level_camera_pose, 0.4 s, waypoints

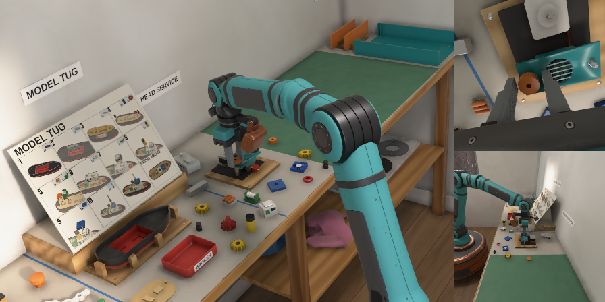R -95 986 1692, 0 100 0, 65 0 76, 34. Camera 1051, -6 49 87, 99 12 0
R476746673500600500565500576034

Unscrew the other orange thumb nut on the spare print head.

R476746673500600500536500593020
